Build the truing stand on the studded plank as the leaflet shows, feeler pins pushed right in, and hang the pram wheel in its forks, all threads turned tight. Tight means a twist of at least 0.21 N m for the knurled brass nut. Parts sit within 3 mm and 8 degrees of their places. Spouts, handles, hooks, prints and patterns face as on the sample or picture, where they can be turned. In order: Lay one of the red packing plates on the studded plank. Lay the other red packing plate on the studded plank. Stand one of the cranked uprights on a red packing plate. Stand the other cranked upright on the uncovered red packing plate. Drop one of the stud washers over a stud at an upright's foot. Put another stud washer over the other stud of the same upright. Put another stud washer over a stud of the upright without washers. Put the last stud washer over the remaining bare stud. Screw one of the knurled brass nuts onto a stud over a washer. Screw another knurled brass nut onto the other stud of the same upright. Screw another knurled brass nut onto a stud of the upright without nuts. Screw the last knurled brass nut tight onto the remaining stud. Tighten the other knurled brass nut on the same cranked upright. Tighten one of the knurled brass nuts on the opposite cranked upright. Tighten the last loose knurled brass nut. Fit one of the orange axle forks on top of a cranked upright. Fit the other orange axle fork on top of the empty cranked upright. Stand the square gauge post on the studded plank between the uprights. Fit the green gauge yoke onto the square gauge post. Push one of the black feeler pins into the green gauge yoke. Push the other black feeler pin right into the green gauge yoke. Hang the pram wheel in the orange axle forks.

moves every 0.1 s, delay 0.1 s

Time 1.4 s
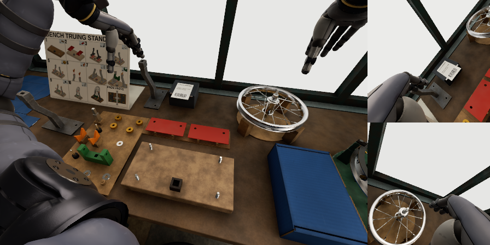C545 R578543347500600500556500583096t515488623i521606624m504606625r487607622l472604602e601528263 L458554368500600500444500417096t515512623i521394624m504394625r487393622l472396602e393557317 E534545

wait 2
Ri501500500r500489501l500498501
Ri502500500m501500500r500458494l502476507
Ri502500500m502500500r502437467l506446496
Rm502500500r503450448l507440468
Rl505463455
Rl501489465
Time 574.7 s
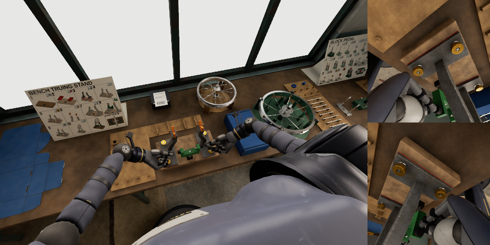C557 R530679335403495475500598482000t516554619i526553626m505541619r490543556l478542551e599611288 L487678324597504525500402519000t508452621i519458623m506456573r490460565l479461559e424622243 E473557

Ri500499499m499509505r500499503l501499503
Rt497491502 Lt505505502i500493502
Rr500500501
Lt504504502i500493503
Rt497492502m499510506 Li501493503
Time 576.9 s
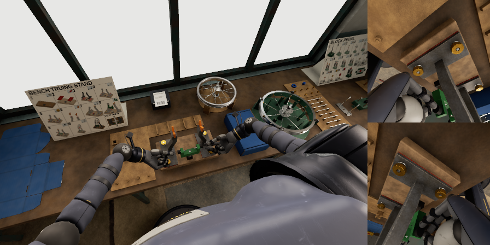C557 R530679335403495475500598482003t511534621i525552626m503552626r490540566l479539559e598611288 L487678324597504525500402519000t509454622i521453624m506456572r490460564l478461558e424622243 E473557

Rt502500502i499499500m502499500 Lm500500497r500499498
Rt502503500i498496499m501498498r500501499 Lr500499498l500499498
R502500501t503511497i497492497m501493496r500500497l500500498 L497499499m500500498r500499498
R512500506502498500500t503518493i497490495m500490494l501500497 L486497497501502502500l500500499
R522498513505496499500r500500497 L473493494503504504500
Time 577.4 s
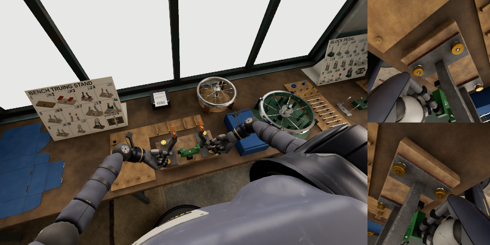C557 R531679335403495475500598482000t514538621i523546624m505548624r491540565l479539558e598611288 L486678324597505525500402519000t509453621i522453624m506456569r490459561l478460556e424622242 E473557

R525491526510491497500t502509497i499496498m500496498r500500497l501501497 L462482493506508508500e467489492
R522484537515486496500t501499501i500501501m501501501r500500497 L456472493510511513500e459483492
R516480542519484495500t500494502i500503501m501503501r500500497l500500498 L456466494512514516500t502501501
R511480540520484495500t500495502m501502501r500500497l500500498 L460464494513515517500i500500501
R508480537520483495500t500497501i500501500r499501499l500501499 L465464495513516518500
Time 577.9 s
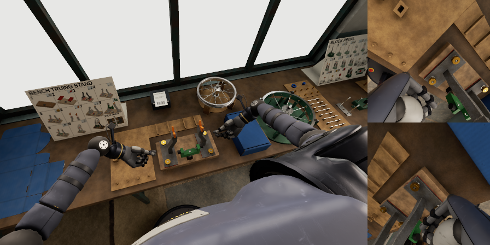C557 R542673351411509456507599507000t514537622i523548625m505549624r491540560l479540554e597606299 L465667319597523509523403501000t509453621i522453624m506456568r490459561l479460555e407616238 E473557

R506480534519483495500t501507498i499497499m500497499r499502500l500501500 L469465495513516518500
R504481532519483495500t502515495i498493497m499493496r499502500l500501500 L471466495514516518500
R503481532520484495500t503516495i498492497m500492496r500501498l500501499 L472468496514516518500
R503482531520484495500t502510497i499495498m500495498r500501497l500501498 L473469496513516518500
R503482529520483495500t501500500i500499500m501500500 L474469495513516518500
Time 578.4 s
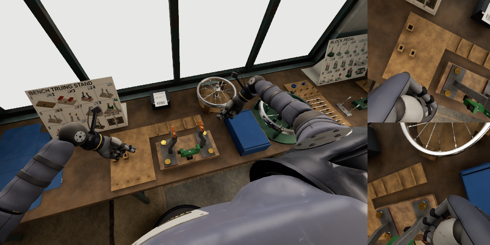C557 R546664368430536439507589544000t515541622i523547624m506547623r490542558l478541553e594599311 L448650317584554492549419467000t509453622i521453624m506456568r490459561l479460555e392604236 E473557

R503483528520483495500t500496501i500502500m500502501r500501498l500501498 L474470495513516519500
R503483527520484495500i500501500r500501500l500499500 L475470495514516519500
R503483527520484495500r500500502l501499502 L475470495514516518500
R503483527520483495500t500502499i500499499m500499499r500499503l501498503 L475470494513516518500
R502482527520483495500t501511497i498494498m500495497 L474470494513515518500e482476487
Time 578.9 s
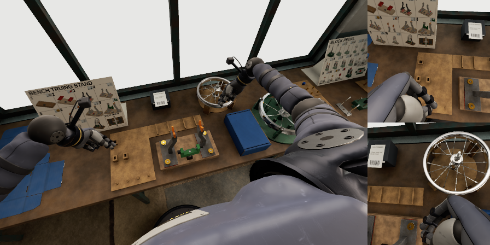C557 R548656383454565439496567574000t515537623i524549625m506548625r490542558l478541553e592593318 L433635314557582489558451435000t509453622i521453624m506456568r490459561l479460555e381593233 E473557

R502483527520484495500t502517494i497492496m499492495r500500499l500500499 L474470493513515518500
R503483527520484495500t502512496i498494497m499495497r500501497 L473470493513516518500i499499500
R503483527519483495500t501502500i500498500m500499500l500501498 L472469493514516518500
R504482528519483495500t500495501i501501501m501502501r500501498l500501498 L470467492514516518500
R504482529520484495500t500496501r499500500l501500500 L468465491513515518500
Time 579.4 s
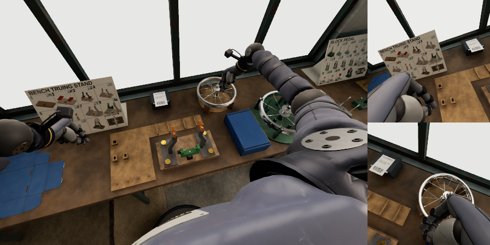C557 R551648399478587456475538589000t515540622i524548625m505547624r490543557l478541552e590589322 L418619311524597500545489412000t509454622i521453624m506456568r490459561l479460555e373581223 E473557

R504481530520484495500t500498500r500499502l501500502 L466463491513515517500
R504480531520484495500t501504499i499499499m500499499r500499503l501499503 L465463491512514516500
R505479535520483495500t502512497i498496498m500495498 L469468492509511513500i501500500
R506479537519484496500t502518494i498494497m499492496r500500499l500500499 L475475494507507509500
R506481535515487497500t502509497i500498499m500497498r500501497 L486486498504504504500
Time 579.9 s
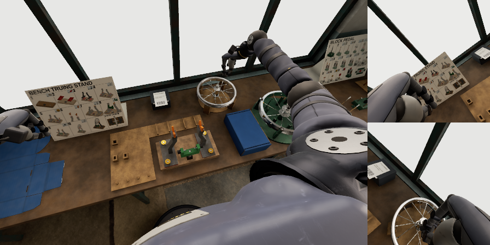C557 R554638418496599486450510586000t514538623i522545624m506547624r490542559l479540554e587585327 L399601307498598517522518404000t509454622i521453624m506456568r490459561l479460555e368567205 E473557

R505485528511491497500t501499500i501503501m500501501l500501498 L495496500i500499501
R503492516506495498500t501498500m501502501
Ri501504501r500500501l500500501
R500500500501500500500i501503501r500499502
Rr500499503l501499502 Lt502502501i500498501m500500501r500500501
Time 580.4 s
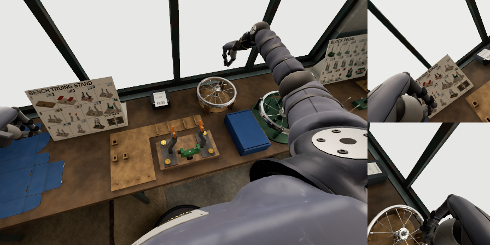C557 R556633427500600499440500580000t514536623i523546624m506548624r490542557l478541552e581582332 L397598307496598520519520404000t509454622i521453625m506456568r490459561l479460555e368564201 E473557

Lm500500502r500501502l500500501
Rt501505499i500501500m500498499r500500502l501499502 Lt502503501m500500502l500500502
Rt502513496i499496498m499495497r499500500l500500501 L500500500i499497501m500500503r500501502
Ri499497498r500501497l500501498 Lr500500502l501501502
Rt502502500i500502500m500499500r500501497 Lt502501501i500498501 B500500495
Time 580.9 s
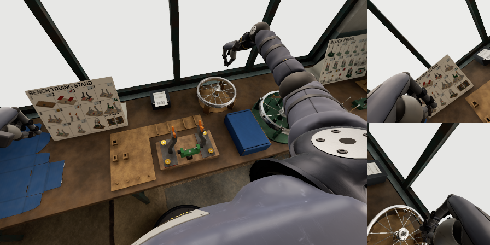C557 R556633428500600500440500580000t514539623i523545624m506547624r490542560l479540555e581582331 L397598307496598520519520404000t509455622i521452625m506456572r490460563l478460557e368565201 E473557

Rt501499500i501504501m500501501 Lt503499500i501500500 B500500487
Rt501499500r499500500 Li501501500m500500498r500500498l500499499 B500500477
R502500500r500499502l500500501 L501500501t502499500m500500497l500499498 B500500469
Rl500499502 Lt502500500m500500497r500500497 B500500461
R502500500t501501500 L502500501t502503501i500497501m500500499r500500499 B500500453
